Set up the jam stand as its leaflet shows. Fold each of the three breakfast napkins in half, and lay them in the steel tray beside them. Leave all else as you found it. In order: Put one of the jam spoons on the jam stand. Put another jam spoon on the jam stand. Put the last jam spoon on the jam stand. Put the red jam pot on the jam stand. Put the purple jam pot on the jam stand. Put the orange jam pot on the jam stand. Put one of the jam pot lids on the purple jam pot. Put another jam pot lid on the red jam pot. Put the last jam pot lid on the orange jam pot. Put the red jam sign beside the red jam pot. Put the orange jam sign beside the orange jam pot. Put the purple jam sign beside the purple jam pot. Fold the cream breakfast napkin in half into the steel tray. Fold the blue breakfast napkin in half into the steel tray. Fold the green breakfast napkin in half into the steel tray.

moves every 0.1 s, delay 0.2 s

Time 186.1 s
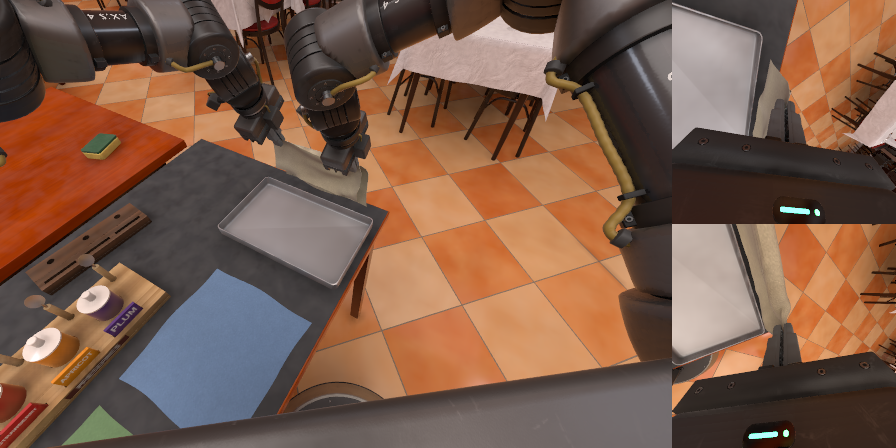C552 R506602374519591538537458583002e542508332 L462603396520591537538458583002e414524321 E493553

R500523501 L501524501
R497522494 L496522494
R494519488 L493518488
R491513484 L492513484
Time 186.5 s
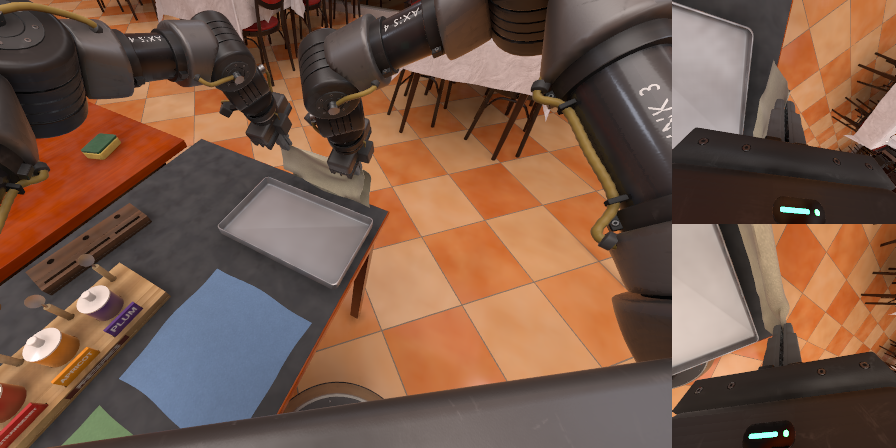C552 R508610378519590538537457583002e543514335 L465611400519591537538458583002e419530323 E493553

R491509482 L491510482
R492506483 L491506484
R493505486 L492505486
R493505487499500500500 L493504487
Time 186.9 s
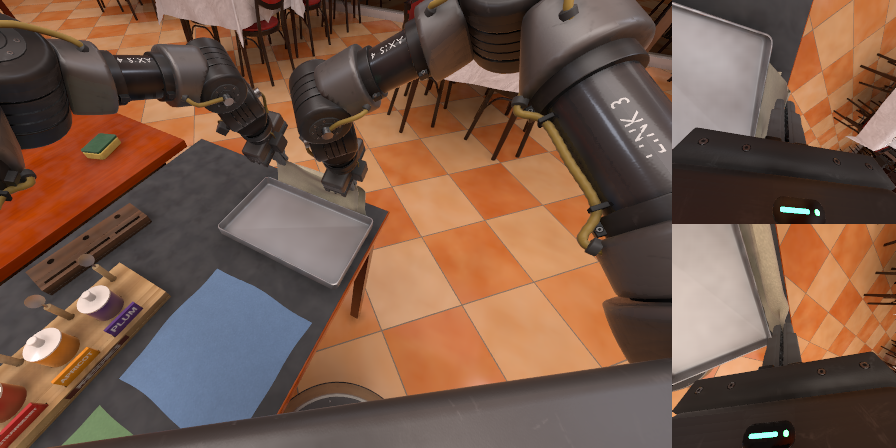C552 R505617372519590538537457582002e540518336 L461618394519591538538458582002e411532322 E493553

R493505487 L493504487
R493505487 L493505487499500500500
R493505487499500501500 L493506487
R493506487 L493506487498500501500
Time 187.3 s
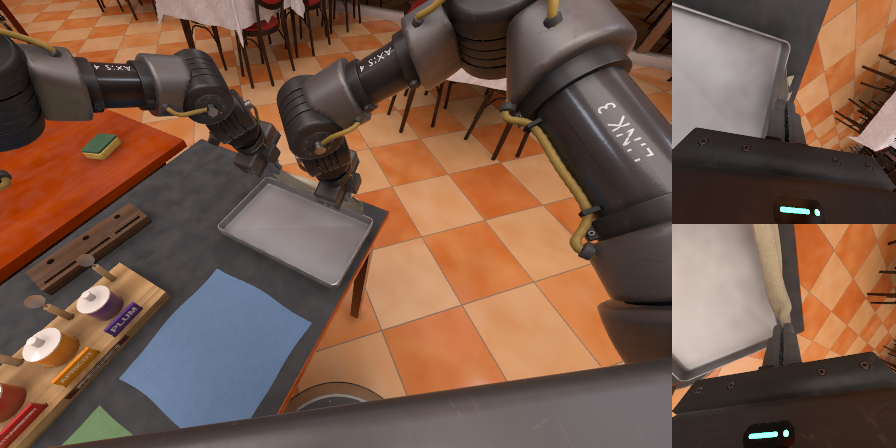C552 R502619365519591538537458583002e536519336 L458620387520591537538458582002e405532320 E493553

R494507488498500501500 L494507488
R494507488498500501500 L494507488498500501500
R494507488498500501500 L494507488498500501500
R495506490498500501500 L495506490498500501500
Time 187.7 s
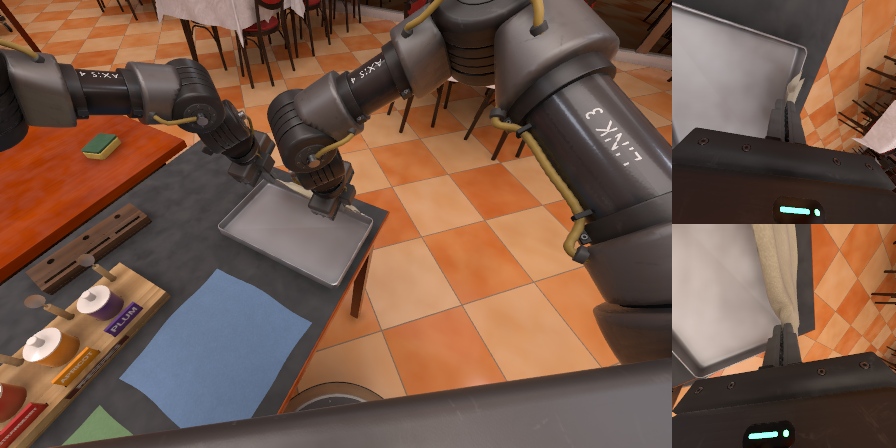C552 R499622360518591536537460584002e534521336 L455622382519592536538460583002e401532319 E493553

R496505492 L496505493
L498502496499500501500
hold
hold
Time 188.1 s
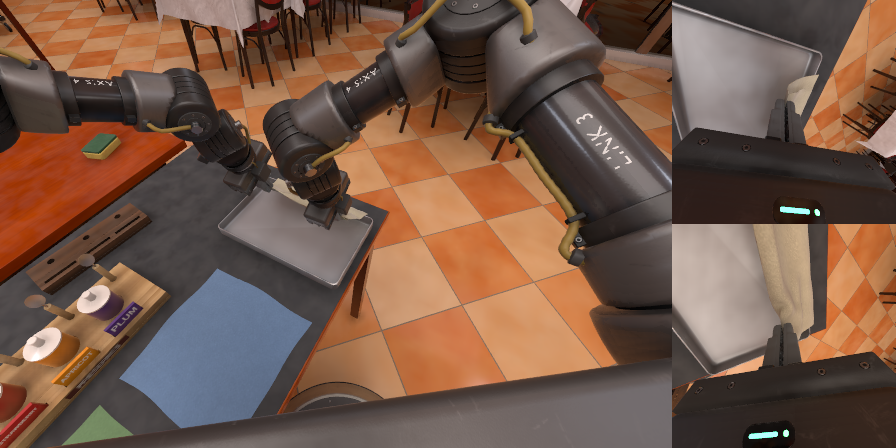C552 R497625356517593534538462585002e533523336 L453625378518593533538463584002e399533318 E493553

hold
L500500500
hold
hold
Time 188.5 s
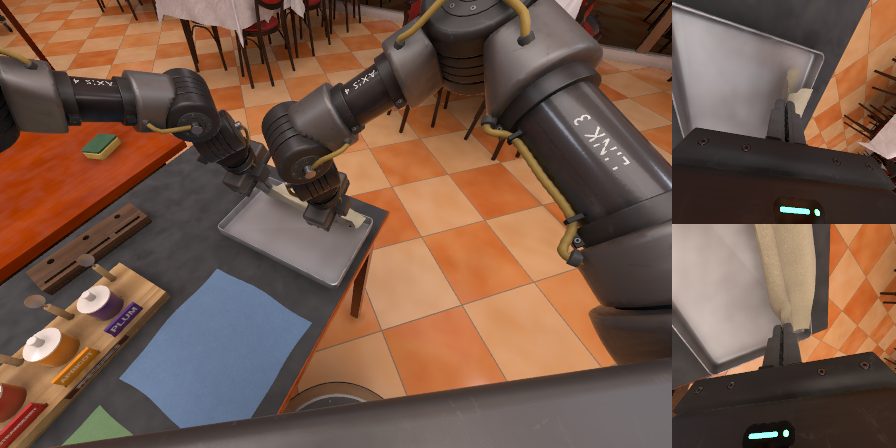C552 R497625355517593534538462585002e532523336 L453625377517593533539463585002e399533318 E493553

hold
hold
hold
hold
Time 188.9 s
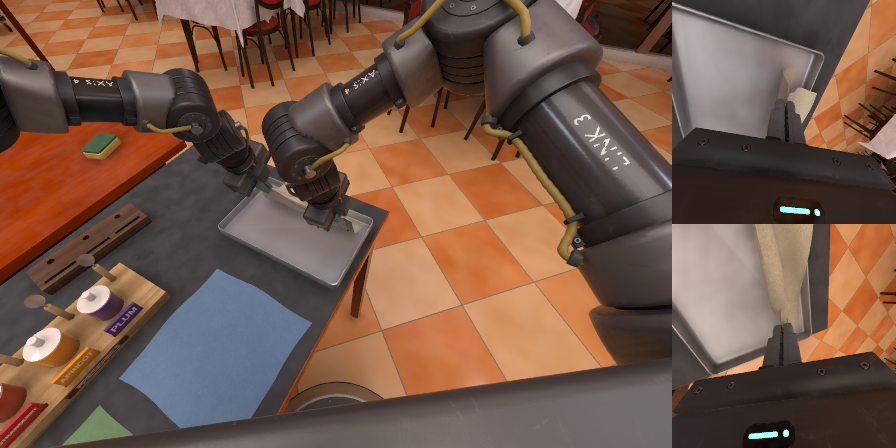C552 R497625355517593534538462585002e532523336 L453625377517593533539463585002e399533318 E493553

hold
hold
hold
R498503496 L498502496
R496506492 L496505492
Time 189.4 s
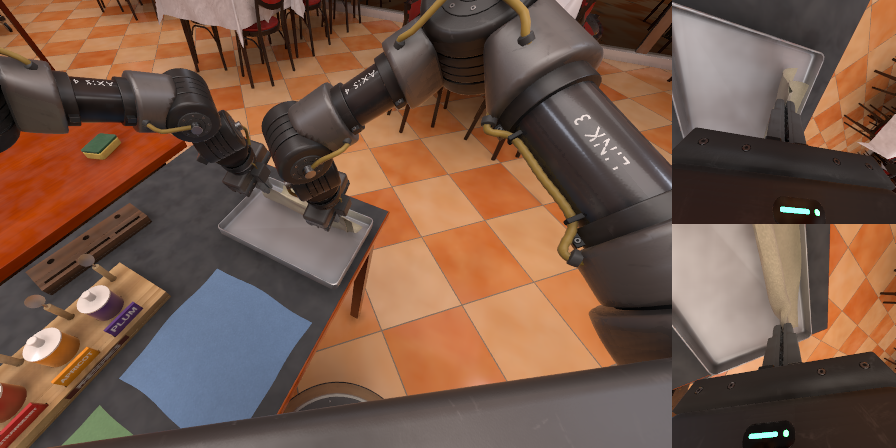C552 R497625355517593534538462585002e532523336 L453625377517593533539463585002e399533318 E493553

R494507489 L494507490e492501497
R493507488 L494508489e492501497
R494507489 L494508489e492502497
R495508489 L494508489
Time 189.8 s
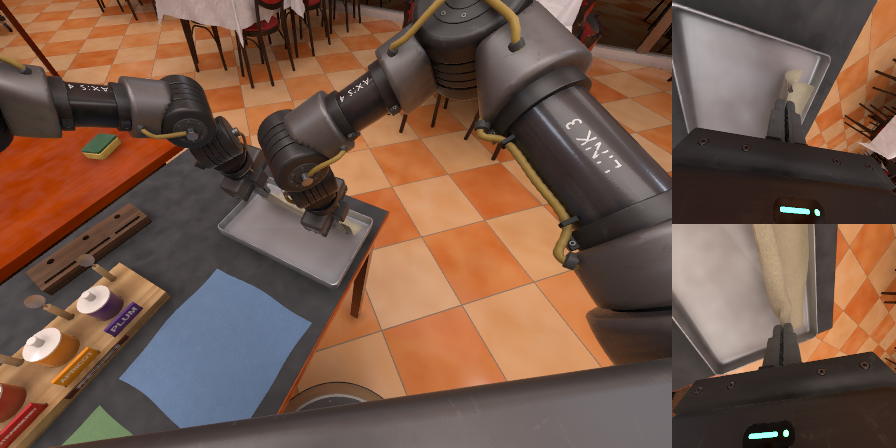C552 R495627352517593534538462585002e529526335 L451628374517593533539463585002e396534317 E493553

R495509489 L495508489
R495508490 L494508489
R494509489e490504497 L494509489
R494509489 L494509490
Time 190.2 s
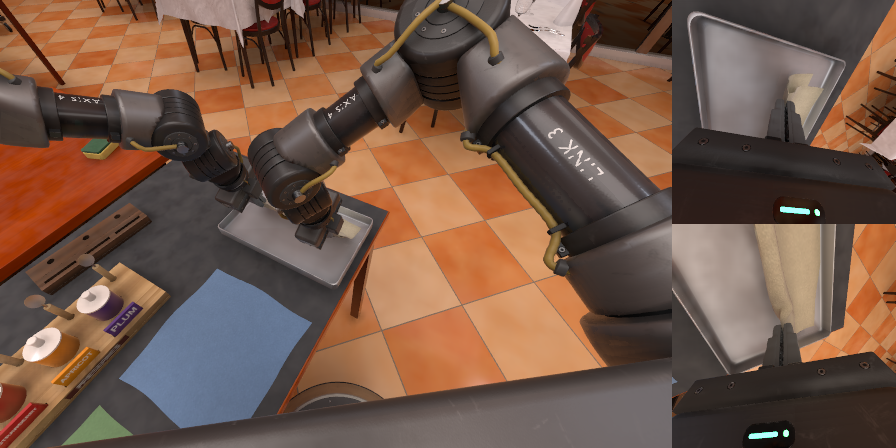C552 R493631347517593534538462584002e526528335 L449631370517593533539463585002e393535316 E493553

R495509490 L494510490
R495509490 L495510490
R495510490 L495510490
R495510491 L495509490
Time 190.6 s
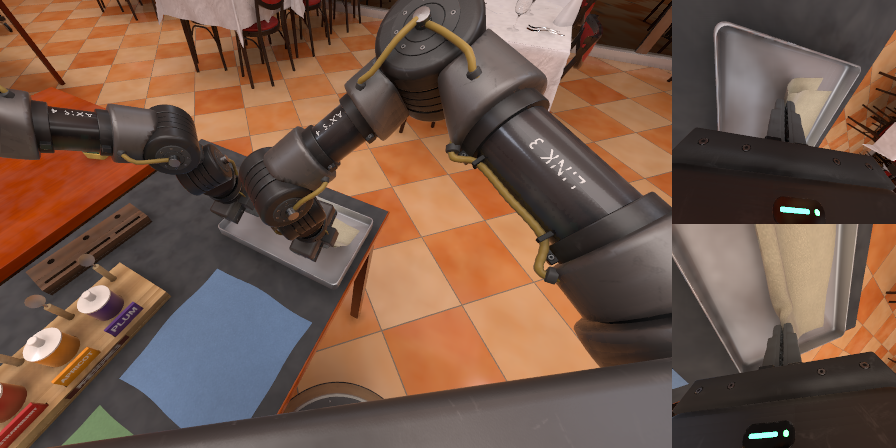C552 R490635343517593534538462584002e522531333 L446635365517593533539463585002e390537315 E493553

R496510491 L496510491
R496511492 L496511492
R496510493 L496510493
R497507494 L497507494
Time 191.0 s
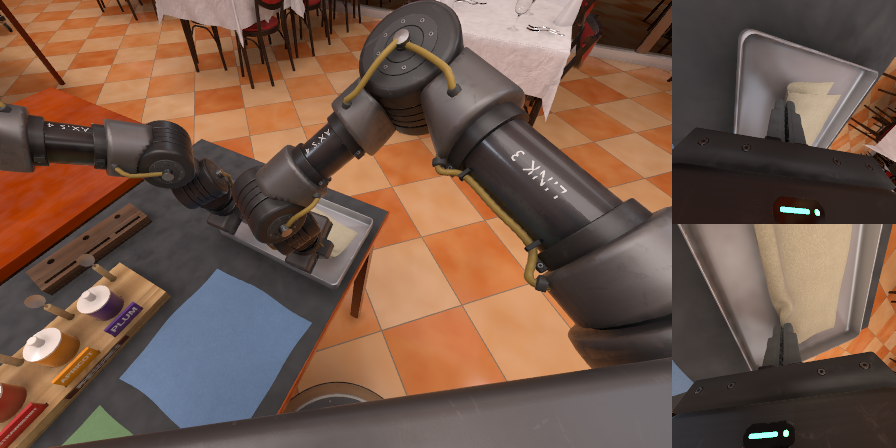C552 R488639339517593534538462585002e518535332 L444639361517593533539463585002e387540314 E493553

R499504497
R500501499 L500501499
hold
hold
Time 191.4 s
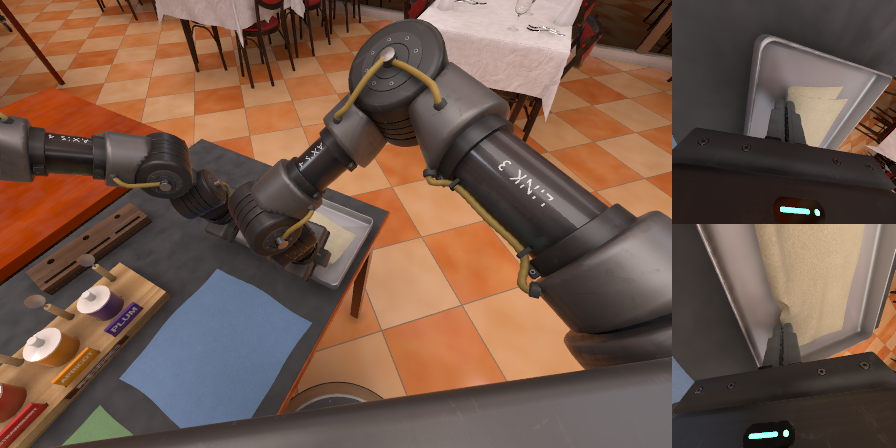C552 R487642336517592534538462584002e516538332 L443643358517593533539463585002e386542313 E493553

hold
R500499500500500500510 L500499500500500500510
R500498500500500500516 L500498500500500500516
R500498500 L500497500
R500498500 L500497500
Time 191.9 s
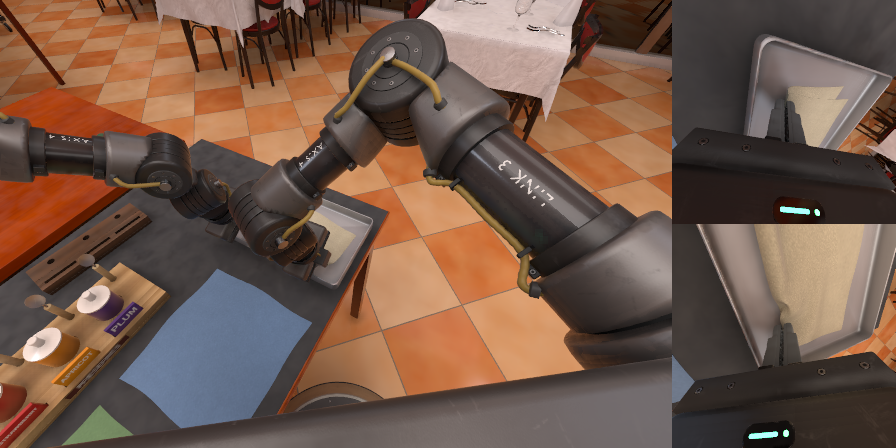C552 R487642336517593534538462584003e516538331 L443643358517593533539463585003e386542313 E493553

R500498500
R500498500 L500498500
R500496499 L499496499
R499493497 L499493498
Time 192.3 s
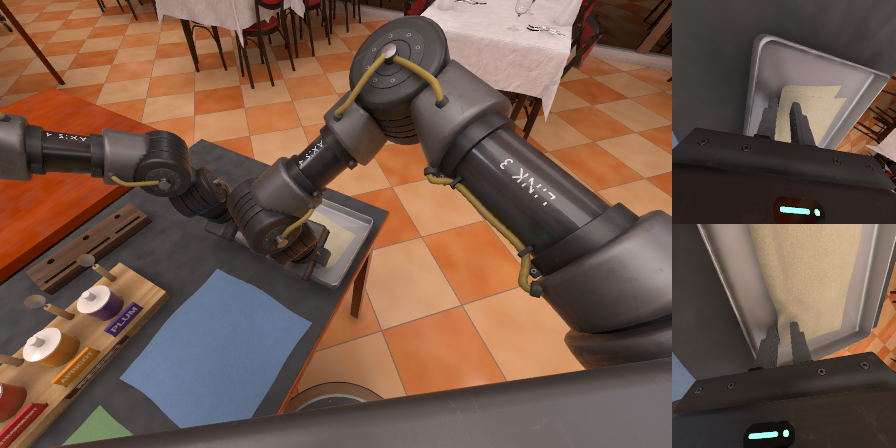C552 R487641336517593534538462584018e516537331 L443642359517593533539463585018e385542313 E493553

R498489496500500500503 L498489496500500500503
R498486496500500500506 L498485495500500500506
R498482495 L498481495
R498478494500500500508e499480495 L497478494500500500506
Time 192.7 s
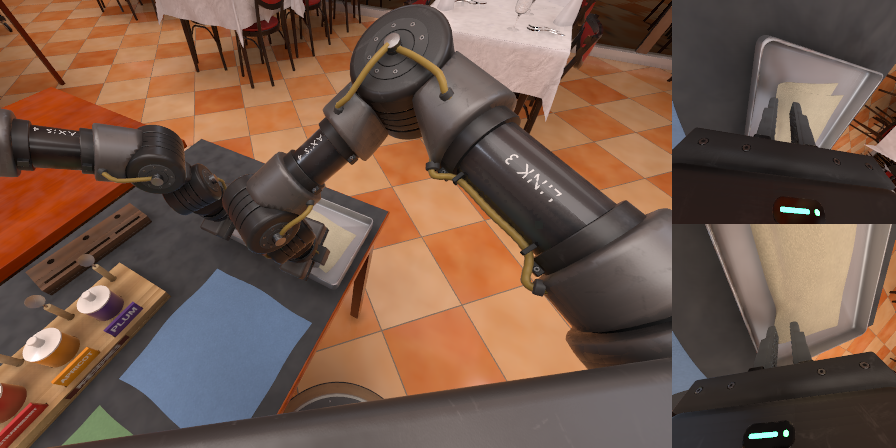C552 R486637335517593534538462585018e516535331 L442638357517593533538463585018e384539312 E493553

R497476494 L497477494
R497478494 L498478495
R498487496 L498487497
L499496499
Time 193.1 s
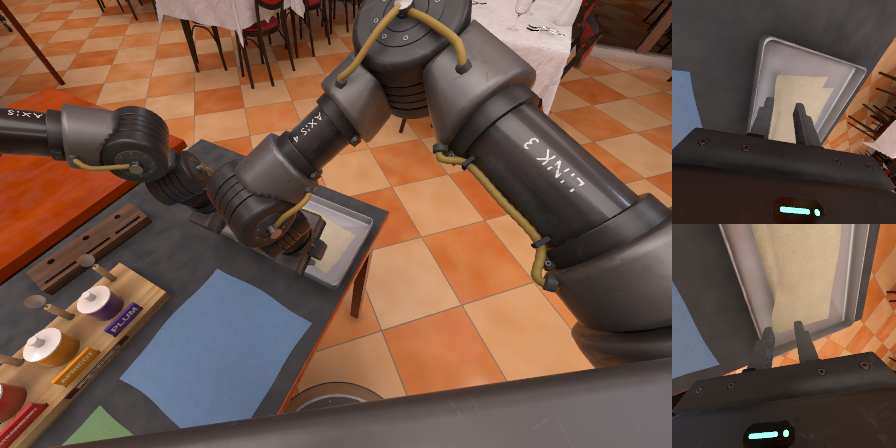C552 R485628333517593534538462584029e516527329 L441628355517593533538463585028e382533309 E493553

hold
hold
R502498501499500500500 L501499502500498500500
R503497501498500501500 L503499503499496500500
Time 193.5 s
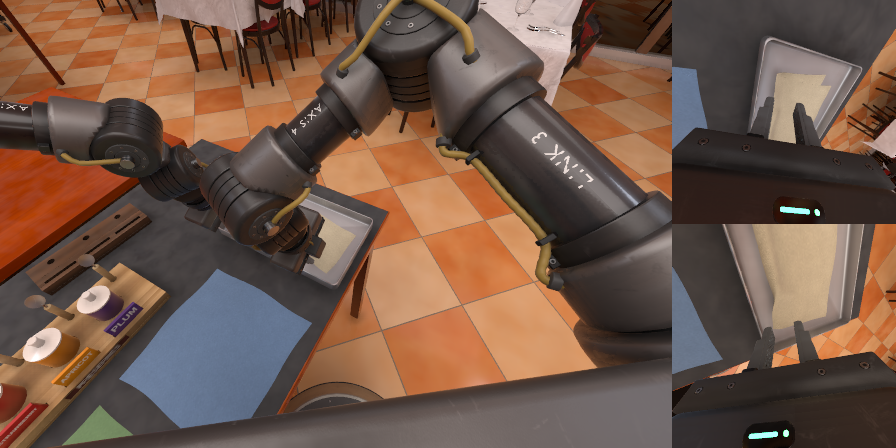C552 R485626332517593534538462585029e516525328 L441626354517593533538463585028e381530308 E493553

R505496501498499501500 L504499505498493500500e512495506
R506496501498499501503 L504499507497491501500
R506495502498499501500 L505498508496489501500
R506494502497499501504 L506498509496488501500
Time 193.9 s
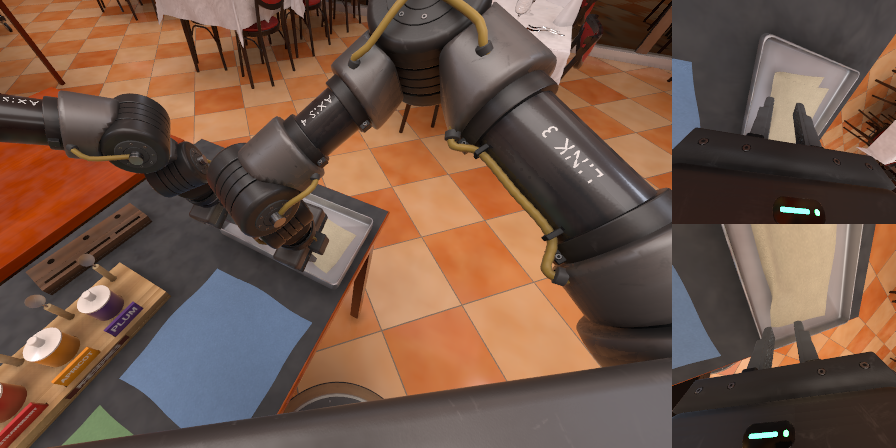C552 R486624332516594532537465586029e519523330 L442626356515594532532465588028e384529309 E493553

R506494502497499501500 L505498509496488501500
R506495502497499501500 L506498509496488501500
R506495502497499501500 L506497509496487501500
R506495502498499501500 L506497509496487501500
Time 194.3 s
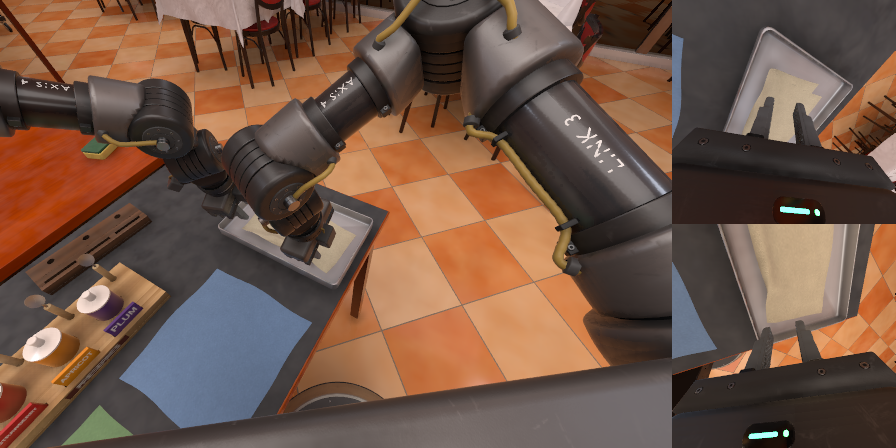C552 R489622333514595528537469588033e524521332 L444625360508596528515471594028e391528313 E493553

R506494501498499502500 L506498509495487501500
R506494501497499502504 L506498509495487500500
R507495502497499501500 L506498509496487500500
R506495502497499501504 L506498509496487501500
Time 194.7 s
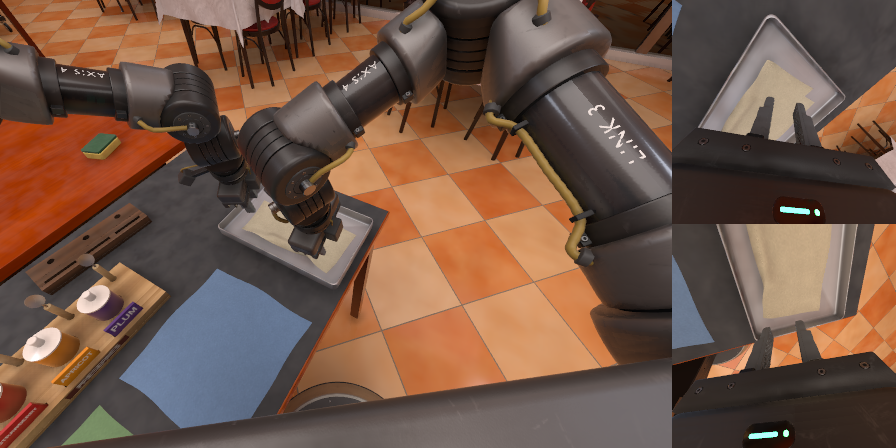C552 R492620334511596525536473589033e530520334 L447624364502598522496478598028e400528317 E493553

R506494502 L505498509496488501500
R506494502498499501500 L506498509496488501500
R506494502497499501500 L506500508497487501500
R506495502497499501503 L507502508497487500504
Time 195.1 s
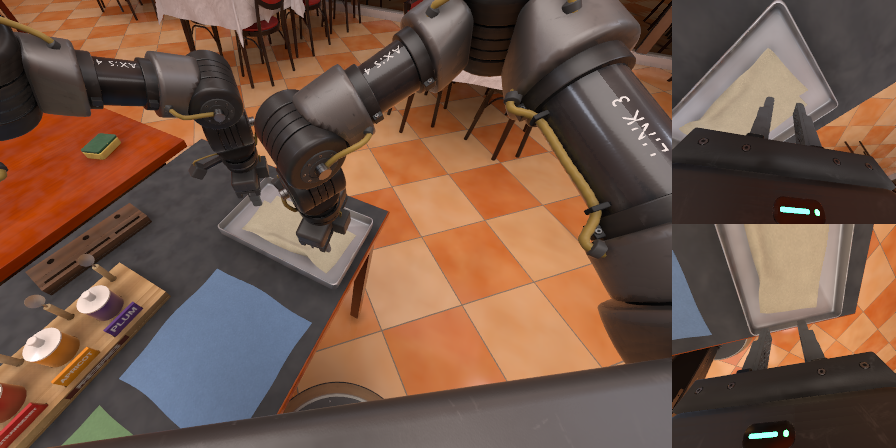C552 R494617335510597521535477591037e536518335 L449623368498599515477484596028e408529320 E493553

R506495502497499501500 L506504508498487499500
R506495501497499501500 L506505507498487499507
R506494501497499501500 L506506507498487498500
R506494502497499501500 L507506507499487498500
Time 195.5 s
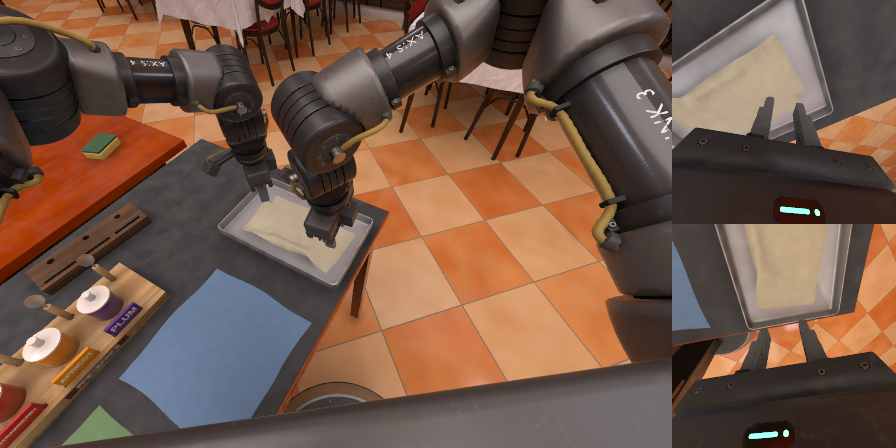C552 R497615336508598517534482592040e542517336 L451624372495599510458489590034e415531323 E493553

R506494502498500502500 L507506507499487499500
R506495502498499502504e512494499 L506506507498487499505
R506495502497499501500e511494499 L507505508498487499500
R506494502497499501505 L506505508499486499500
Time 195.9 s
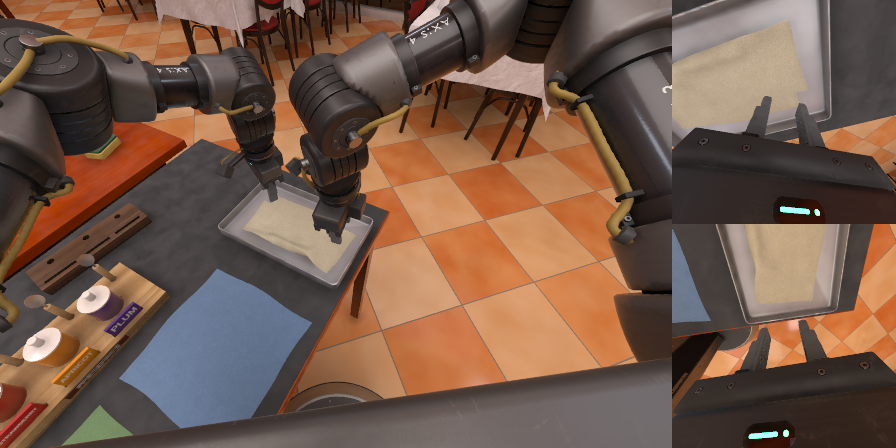C552 R500612337505599513533486593040e548515337 L454627375496600507441492580040e421536324 E493553

R506494502497499501500 L506506507499486498500
R506494502497499501500 L507506507498487498505
R506494502498499501500 L507506507498487499500
R506494501498499501500 L507506508498487499503
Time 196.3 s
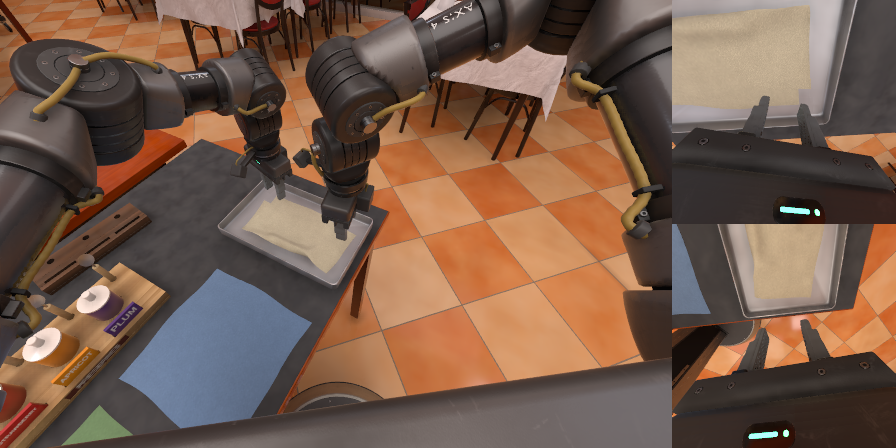C552 R502610338504600508532491594045e553513337 L457629379498600503425496566045e428540326 E493553

R506495501497499501500 L506508507499488499500
R506495502497499501503 L505510506499489499500
R505495502498500501500 L503515504499492499500
R505495501498500501504 L502520502
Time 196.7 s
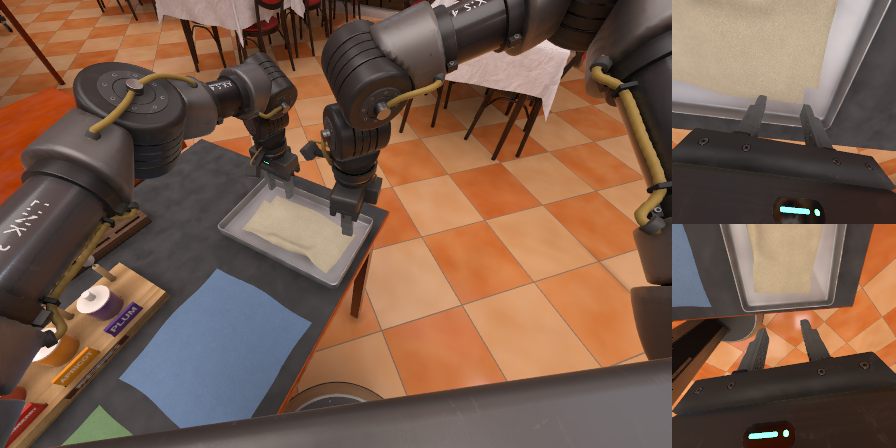C552 R505608339502600505530495595045e558512337 L460633382499600500414499550048e438546326 E493553

R504496501498499501500 L501521501
R503496501498499501500 L500519500
R503497501 L500514500
R502498500 L500510500
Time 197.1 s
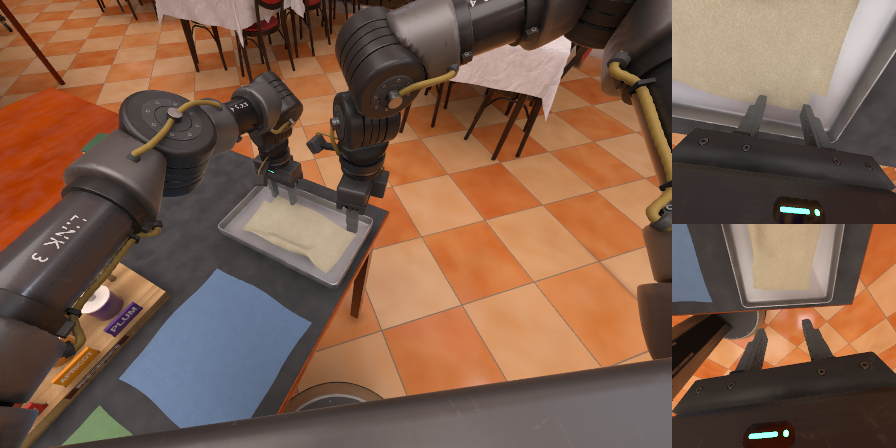C552 R507606340500600502529498596049e563512337 L461641383500600499411500546048e444553326 E493553

R501499500 L500505500
hold
R500500501499500500500
hold
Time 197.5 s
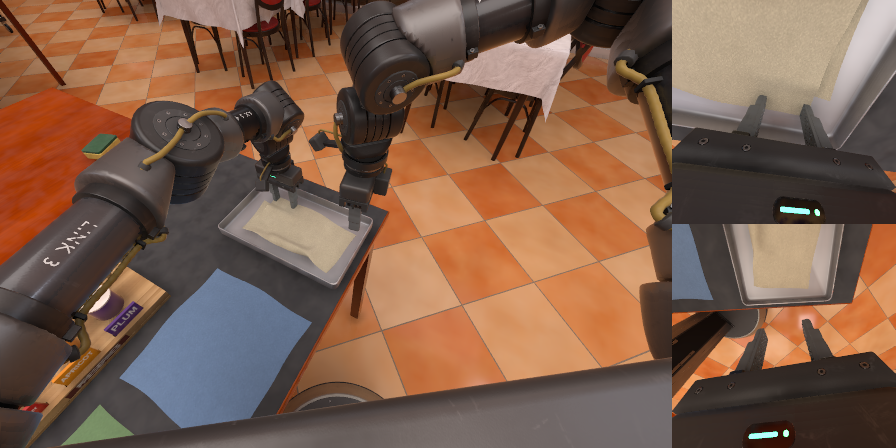C552 R508605340500600501529499596049e564512337 L461644383500600500411500546048e445557326 E493553

hold
hold
L500503500500500500494
hold
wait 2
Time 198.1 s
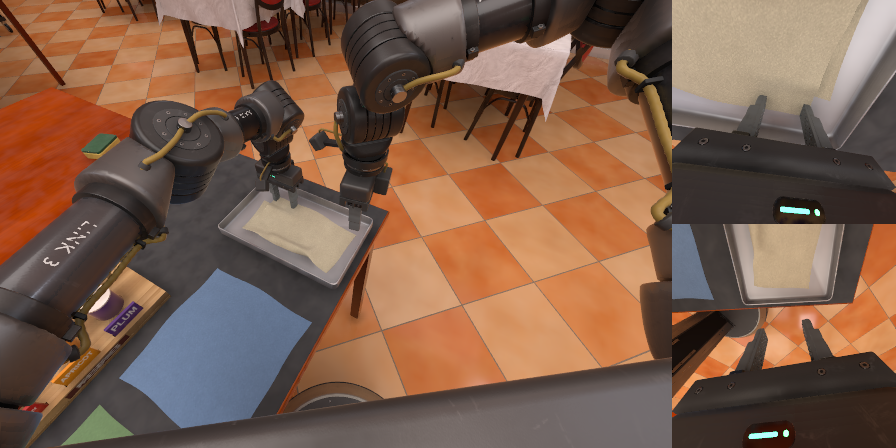C552 R508605340500600500529500596049e564512337 L461644383500600500411500546048e445556326 E493553

L500503500500500500494
hold
hold
hold
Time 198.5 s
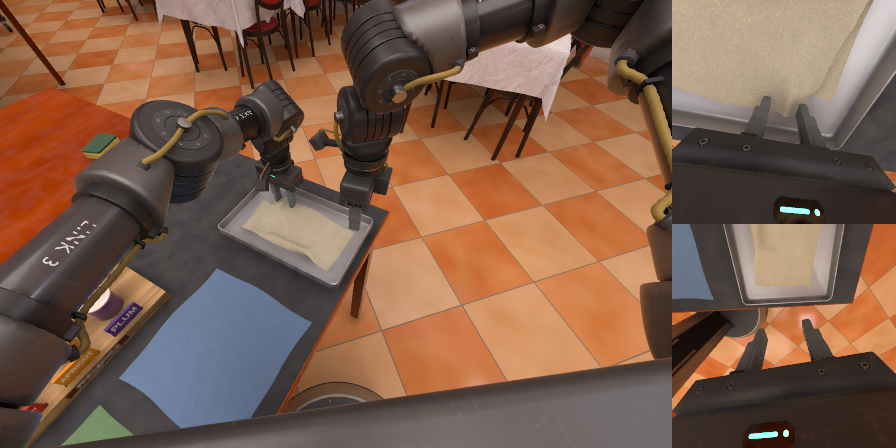C552 R508605340500600500529500596049e564511337 L461644383500600500411500546037e445556325 E493553

L500503500500500500495
hold
L500503500500500500495
hold
L499503500500500500495
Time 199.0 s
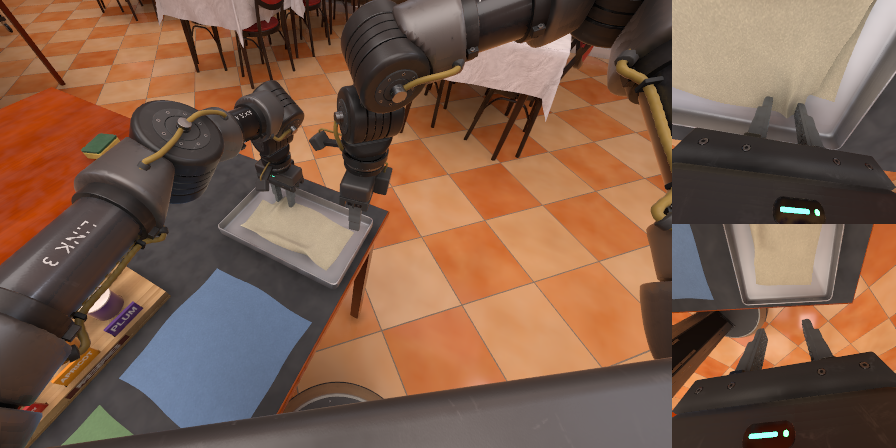C552 R508605340500600500529500596049e564511337 L461644383500600500411500546032e445556325 E493553

hold
hold
L500503500500500500495
hold
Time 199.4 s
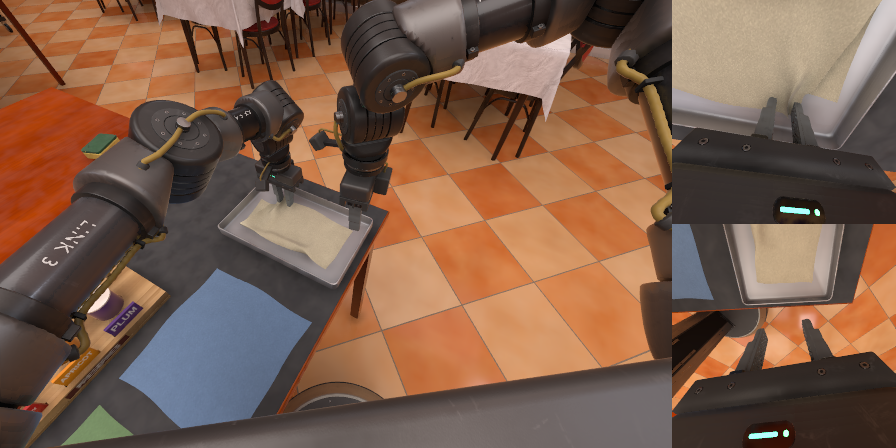C552 R508605340500600500529500596049e564511337 L461644383500600500411500546022e445556325 E493553

L500503499500500500494
hold
hold
hold
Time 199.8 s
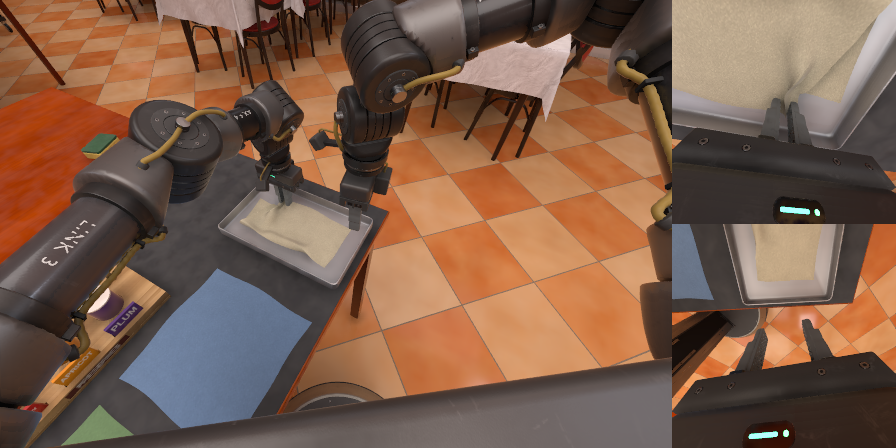C552 R508605340500600500529500596049e564511337 L461644383500600500411500546012e444556326 E493553

L499503500500500500496
hold
hold
hold
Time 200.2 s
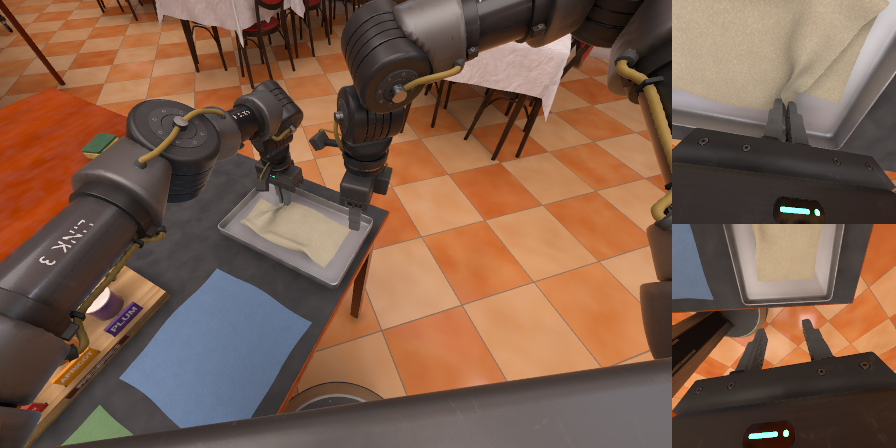C552 R508605340500600500529500596049e564511337 L461644383500600500411500546006e444556326 E493553

L500503499499500500497
hold
hold
hold
hold
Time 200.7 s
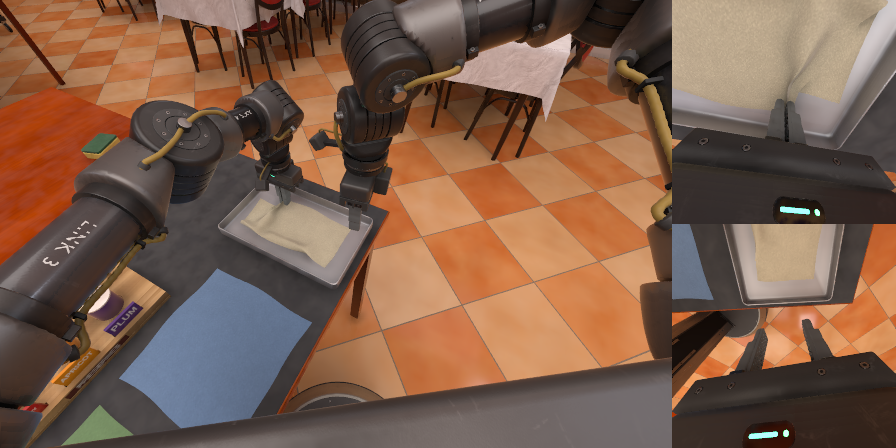C552 R508605340500600500529500596049e564511337 L461644383500600500411500546002e445556325 E493553

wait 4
L500499498
L500494496
L499488496
L498485495
L498485494
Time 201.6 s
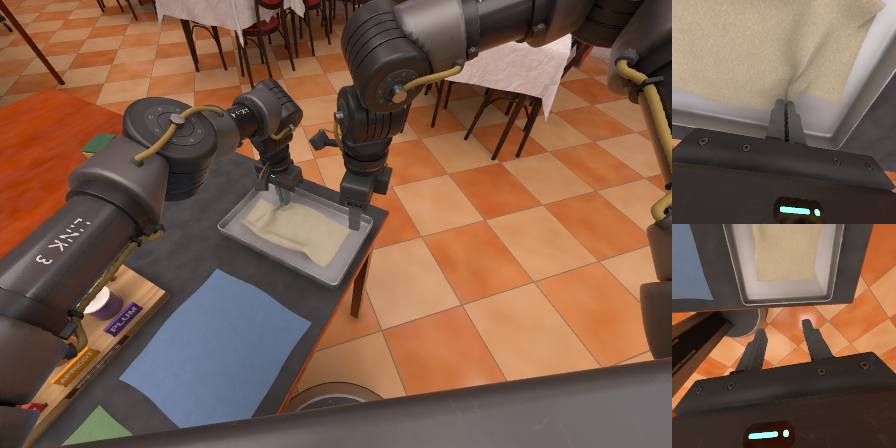C552 R508605340500600500529500596049e564511336 L461643382500600499411500546002e443555325 E493553

L498487493
L497488492
L496490491
L496492490
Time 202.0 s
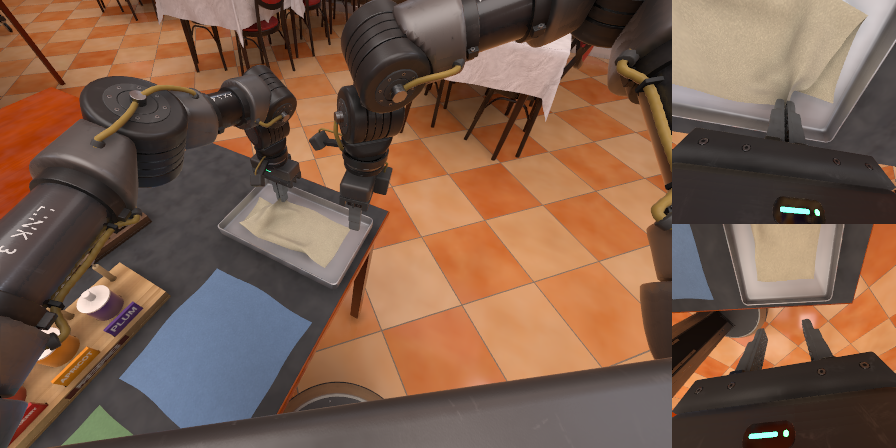C552 R508605340500600500529500596049e564511337 L460636380500600500411500546002e436549326 E493553

L495494488
L494496487e480489499
L493498488e483488498
L494501490e487494498
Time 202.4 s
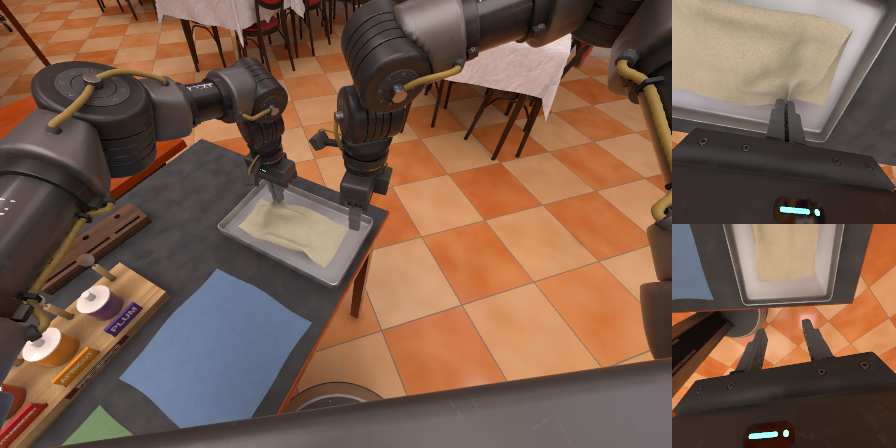C552 R508605340500600500529500596049e564511337 L458633375500600500411500546002e427545326 E493553

L495504493e491502499
L495507499
L497512501
L498514503
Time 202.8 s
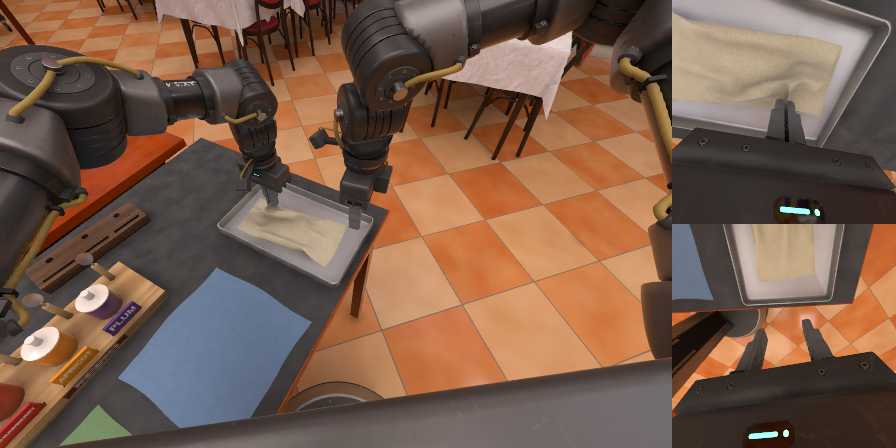C552 R508604340500600500529500596049e565511336 L456633371500600500411500546002e421542325 E493553

L498512506
L499512508
L500511509
L501508509
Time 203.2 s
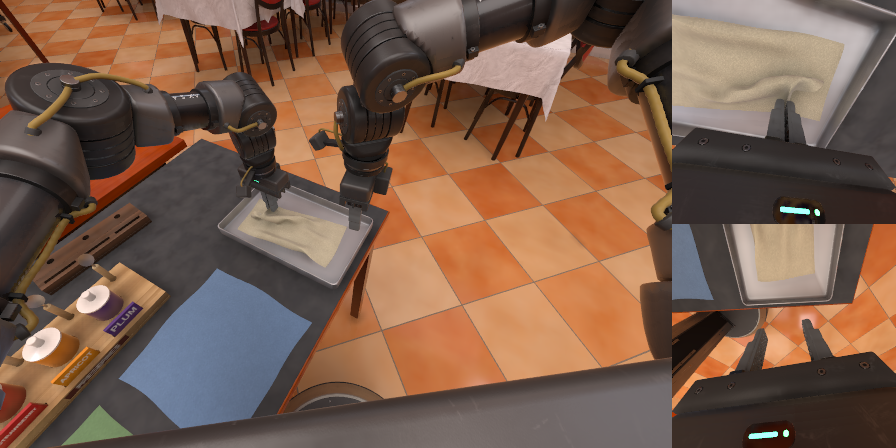C552 R508605340500600500529500596049e564511336 L454638372500600499411501546002e422546325 E493553

L501505507
L500503504
hold
hold
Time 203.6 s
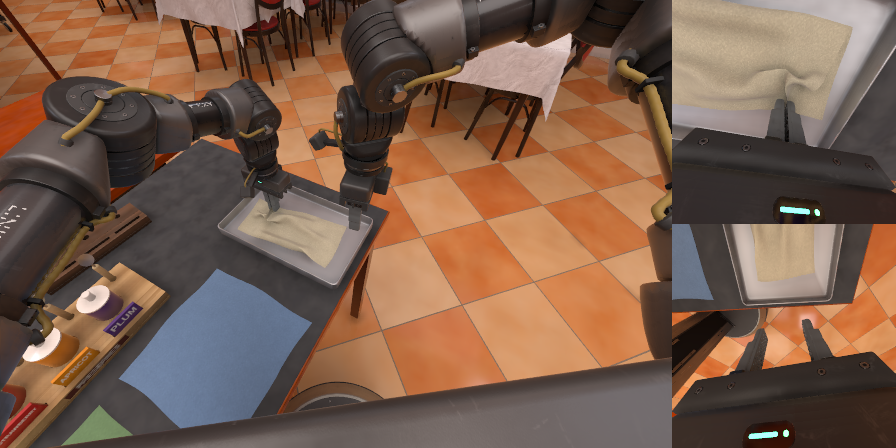C552 R508605340500600500529500596049e564511336 L454642376500600499411501546002e427550326 E493553

hold
L502498503
L504497506
L504498507
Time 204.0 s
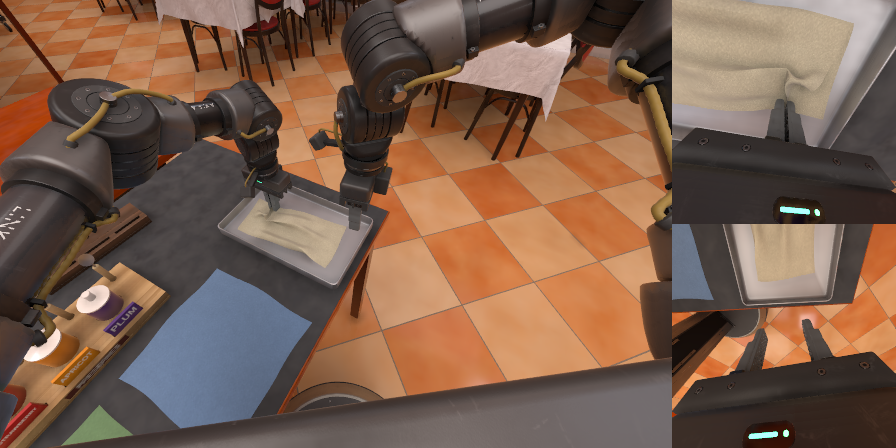C552 R508605340500600500529500596049e564511337 L454643377500600499411500546002e428550326 E493553

L505501508
L504503507
L503503504
R500500500 L501504502
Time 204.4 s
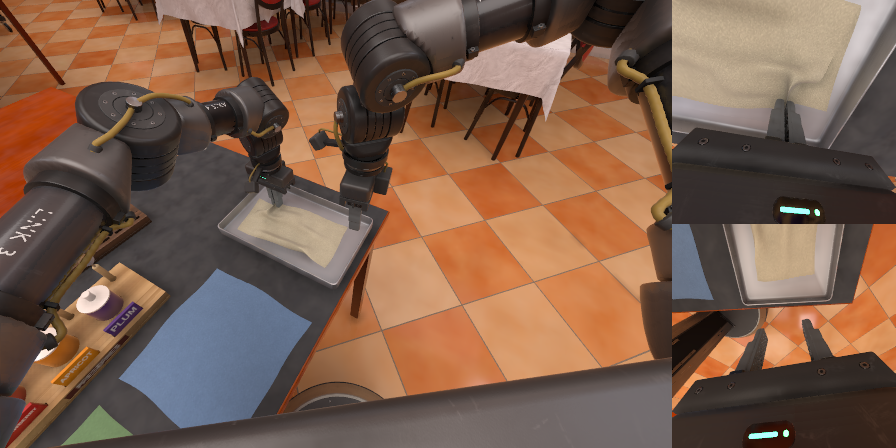C552 R508605340500600500529500596049e564511337 L456642380500600499411501546002e434551326 E493553

L500505500501500500510
L500503500500500500506
L499503500500500500509
L499503500
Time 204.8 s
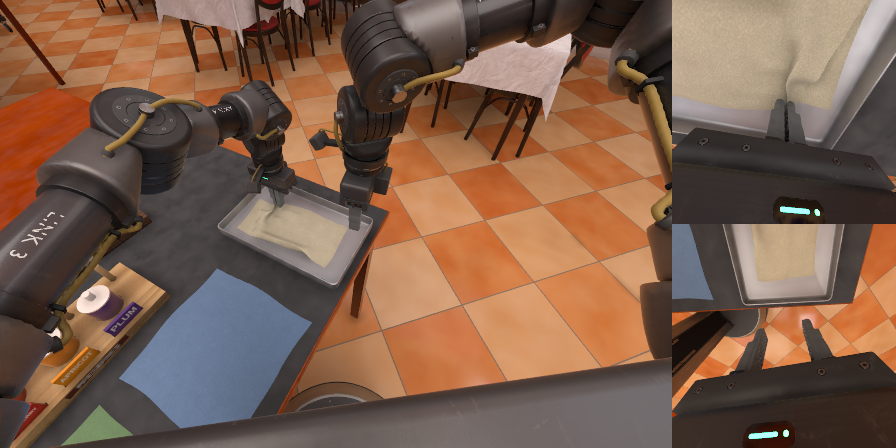C552 R508605340500600500529500596049e564511337 L457644381500600500411500546006e436553326 E493553

L498503501500500500508
L497503501
L497503501500500500506
L497503501
